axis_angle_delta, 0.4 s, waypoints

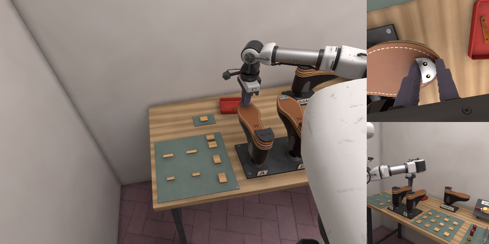R 741 160 185, 1 0 -100, 98 22 1, 23. Base. Camera 27 314 814, 69 11 -72, 7 -99 -9

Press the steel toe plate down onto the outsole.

position: 0.0 0.0 0.0; rotation: -0.94 0.34 0.05 0.4; gripper: 3.8
base: 0.0 0.0 0.0
